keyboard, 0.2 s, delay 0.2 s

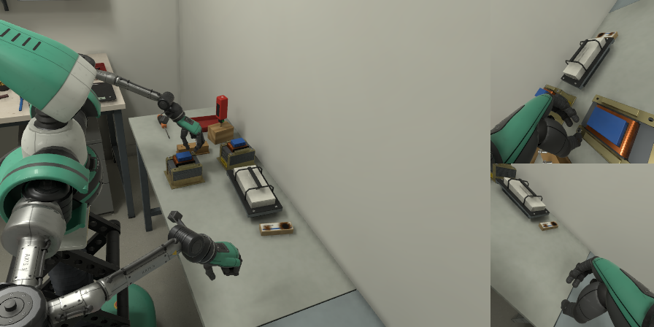R 2 814 617, 0 100 0, 84 0 54, 30, tips 15 25 124, 24 69 126, 6 70 125, -10 40 66, -22 39 59. L -149 887 1292, 0 100 0, -100 0 9, 18, tips 15 -31 124, 24 -63 125, 6 -63 125, -10 -40 66, -21 -39 59. Base. Camera 1005, 5 59 80, 100 -8 0

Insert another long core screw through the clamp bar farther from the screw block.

L> d1 r13 w4
